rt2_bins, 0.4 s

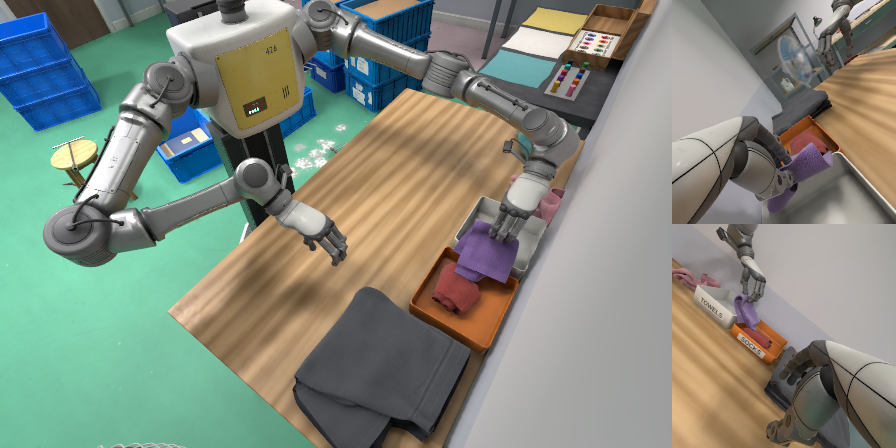R 561 -154 943, 20 7 -98, 92 33 21, 61, tips 12 12 134, 25 89 135, 7 89 135, -11 90 131. L 795 187 926, 5 -24 -97, -23 94 -25, 1, tips 18 -45 133, 25 -64 135, 6 -62 135, -11 -58 131. Base. Camera 955 -396 1601, -51 36 -78, 64 76 -7

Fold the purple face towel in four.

0 128 128 128 128 128 128 105 128 128 128 128 128 128 128 128 128 128 128 128 123 148 119 124 126 128 255 128 129 128 128 128 128 128 128 128 128 128 128 128 128 128
